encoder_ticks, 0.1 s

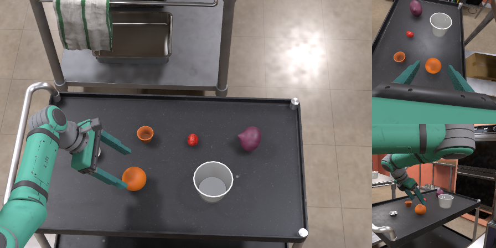R joints 116 96 -105 135 45 -79 -80, 322 -474 949, 19 -57 -80, -95 -32 0, 92. Camera -326 -907 2449, 48 19 -86, 36 -93 0
3364,3135,849,3588,2565,1149,1137,92

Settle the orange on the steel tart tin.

3364,3134,847,3588,2563,1150,1137,89
